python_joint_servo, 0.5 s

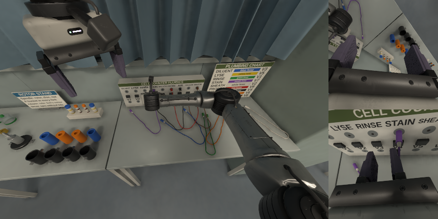R joints 80 47 -86 99 22 -80 -94, 675 -318 167, 78 -40 -49, -46 -89 0, 27. L joints 137 -2 -106 63 139 -98 62, 471 -77 477, 0 0 -100, 0 100 0, 94. Torso joints 256. Base. Camera 220 -51 604, 51 -44 -74, -65 -76 0
right.servo_j([1.393, 0.814, -1.495, 1.724, 0.380, -1.392, -1.633])
right.gripper.move(0.027)
left.servo_j([2.390, -0.026, -1.851, 1.107, 2.424, -1.713, 1.077])
left.gripper.move(0.094)
torso.move(0.256)
base.move(0.000, 0.000, 0.000)

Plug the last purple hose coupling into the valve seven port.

right.servo_j([1.317, 0.740, -1.538, 1.638, 0.336, -1.040, -1.746])
